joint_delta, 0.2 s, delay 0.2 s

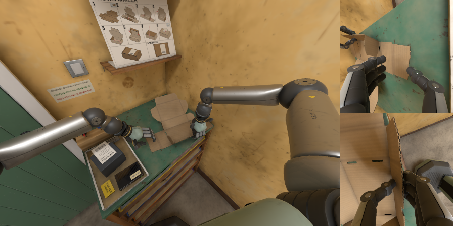R joints 102 51 -118 101 -66 0 -51, 538 -311 875, 8 1 -100, -98 -18 -8, 0, tips 0 -9 144, 23 7 146, 0 7 146, -23 7 146. L joints 78 35 -87 100 -55 -1 67, 548 -10 915, 10 -56 -82, -6 82 -57, 46, tips 0 33 145, 23 -31 146, 0 -31 146, -23 -31 147. Torso joints 732. Base. Head -16 41. Camera 136 -23 1467, 72 -21 -66, -28 -96 0

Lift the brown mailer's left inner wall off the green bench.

R503499501500496504500501t500518490i500489495m500489495r500490496 L500500491497509500496501i500500500m500500500r500500500 B500500500
